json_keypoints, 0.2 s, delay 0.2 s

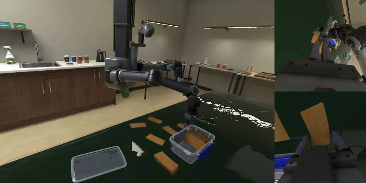R 645 -142 12, 0 0 -100, 41 91 0, 76. L 564 35 210, 45 -63 -63, -6 -73 68, 12. Base. Camera 639 -1139 606, -37 87 -34, 91 41 6
{"right": {"points": [645.0, -142.3, 132.0, 625.3, -186.0, 12.0, 664.7, -98.8, 12.0]}, "left": {"points": [509.7, 110.9, 286.3, 562.8, 23.7, 221.3, 564.8, 47.0, 199.5]}, "base": [0.0, 0.0, 0.000]}

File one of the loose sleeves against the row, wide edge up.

{"right": {"points": [645.2, -143.0, 130.0, 629.5, -177.8, 10.0, 660.9, -108.4, 10.0]}, "left": {"points": [509.6, 110.9, 286.4, 562.7, 23.7, 221.4, 564.7, 47.0, 199.6]}, "base": [0.0, -0.1, 0.000]}
